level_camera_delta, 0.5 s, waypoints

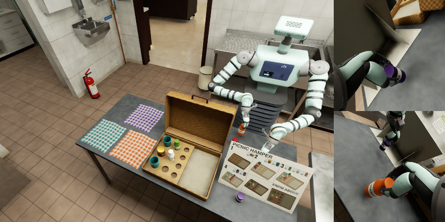R 529 1022 863, -1 100 0, -18 0 -98, 25, tips 12 20 104, 16 57 105, 3 58 105. L 580 1060 633, 0 100 -1, 66 1 75, 29, tips 12 -18 104, 18 -60 105, 3 -60 106. Base. Camera 1944, -3 70 71, 100 5 0

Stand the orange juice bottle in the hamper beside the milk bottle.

R499453500500500500485t503532487i500478492m501488495 L515436505500500500485t503468488i499521493m501513496 B500500500
